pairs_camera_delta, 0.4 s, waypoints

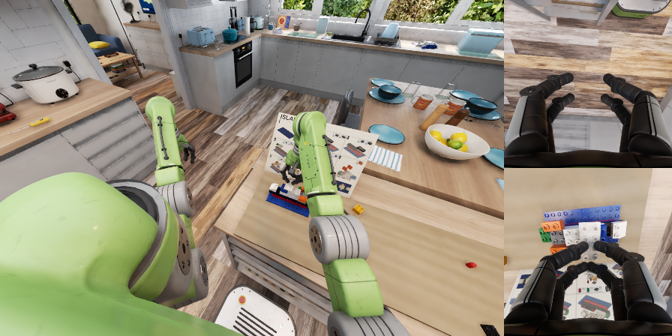R 169 44 683, 0 67 74, -88 -36 32, 6, tips 18 -6 147, 18 16 147, -18 4 146, -18 -7 146. L -294 -16 728, 0 66 75, -42 68 -60, 43, tips 18 30 146, 18 -29 146, -18 -30 146, -18 30 147. Base. Camera 680, 0 -66 -75

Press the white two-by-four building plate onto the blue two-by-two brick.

R: position x=-21 y=+0 z=+12 rotation rx=+0.4 ry=-2.2 rz=-2.6 grip=-6 thumb thumb_x=+0 thumb_y=+12 thumb_z=-6 index index_x=+0 index_y=-18 index_z=-8 middle middle_x=+0 middle_y=-15 middle_z=-8 ring ring_x=+0 ring_y=+15 ring_z=-7 | L: position x=+0 y=+0 z=+0 grip=+1 thumb thumb_x=+0 thumb_y=+0 thumb_z=+0 index index_x=+0 index_y=+0 index_z=+0 middle middle_x=+0 middle_y=+1 middle_z=+0 ring ring_x=+0 ring_y=+1 ring_z=+0 | base forward=+0 left=+0 turn_left=+0.0
